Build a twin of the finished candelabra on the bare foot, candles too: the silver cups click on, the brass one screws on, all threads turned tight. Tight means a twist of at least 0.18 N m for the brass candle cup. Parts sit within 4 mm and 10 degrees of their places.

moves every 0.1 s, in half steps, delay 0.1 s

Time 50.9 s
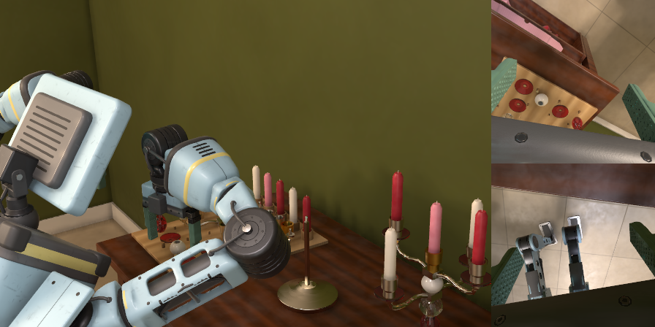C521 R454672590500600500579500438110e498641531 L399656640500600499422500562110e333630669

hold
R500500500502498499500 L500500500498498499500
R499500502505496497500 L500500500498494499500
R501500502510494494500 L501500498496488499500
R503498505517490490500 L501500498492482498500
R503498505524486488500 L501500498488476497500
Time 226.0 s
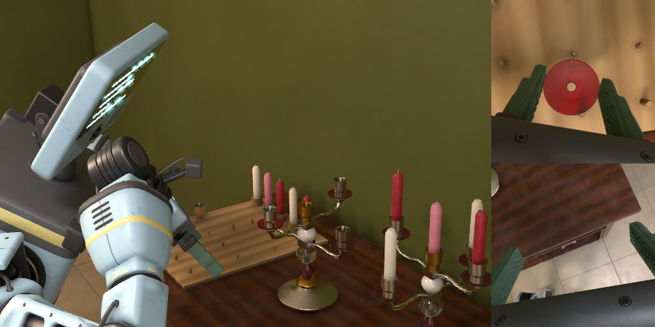C521 R477640520553582521536500407110e458638446 L443715693543590509519500402054e343649693

L572446443
L576446438501500498500
L576444438e606500544
L573444440e614496538
L575442440e625488529
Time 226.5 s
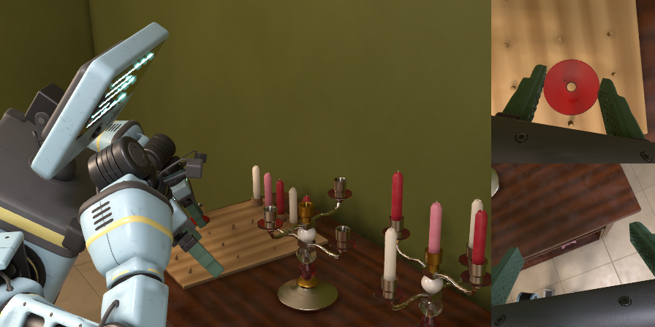C521 R477640520553582521536500407110e457638446 L463699677543590509519500402054e366650706

L577444441
L575446440
L576444438
L573444440
L570448443
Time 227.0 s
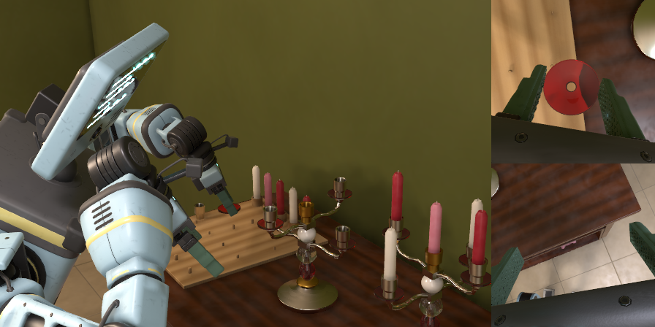C521 R477640520553582521536500407110e458638446 L483684660543590509519500402054e401644710

L562452449
L546466463
L527480478
L511490491
hold
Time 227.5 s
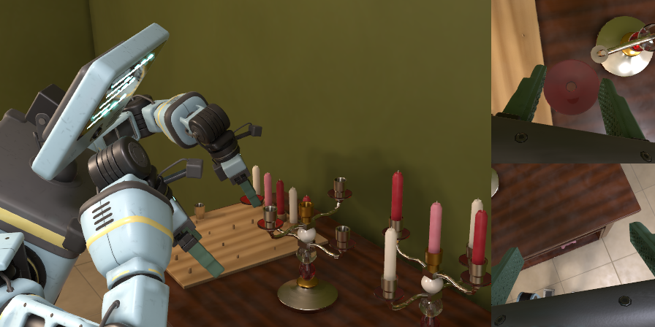C521 R477640520553582521536500407110e458638446 L496674650543590509519500402054e423638704

hold
hold
L512502495e510492494
L527502491e522486489
L546500484e541490480
L556502478e548492476
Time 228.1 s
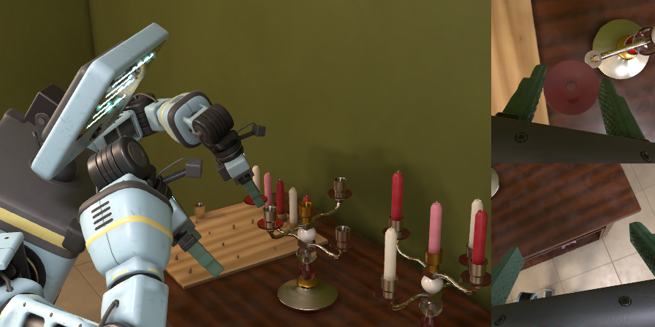C521 R477640520553582521536500407110e458638446 L498674649543590509519500402054e426637703

L543512481e539500480
L521520491e517508492
L507524498e502506501
L500522500e497506503
L500520500
